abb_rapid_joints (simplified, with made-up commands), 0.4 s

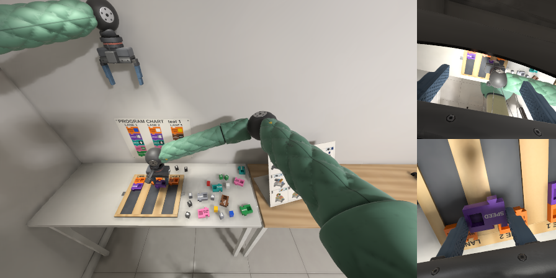R joints 82 1 -110 93 -100 66 95, 609 275 68, -1 7 -100, -1 100 7, 57. L joints 121 55 -104 100 109 -98 44, 756 352 575, 0 0 -100, 0 -100 0, 110. Torso joints 750. Camera 151 7 760, 77 0 -63, 0 -100 0
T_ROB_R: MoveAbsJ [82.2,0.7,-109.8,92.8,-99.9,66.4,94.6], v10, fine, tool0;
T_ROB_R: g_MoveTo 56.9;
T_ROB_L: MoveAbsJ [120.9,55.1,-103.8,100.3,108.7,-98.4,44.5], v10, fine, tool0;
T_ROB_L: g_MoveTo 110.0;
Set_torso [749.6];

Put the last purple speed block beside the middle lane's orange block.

T_ROB_R: MoveAbsJ [80.7,-3.4,-109.6,87.4,-99.9,65.8,94.3], v150, fine, tool0;
T_ROB_R: g_MoveTo 47.2;
T_ROB_L: MoveAbsJ [120.9,54.9,-103.7,100.3,108.8,-98.4,44.6], v10, fine, tool0;
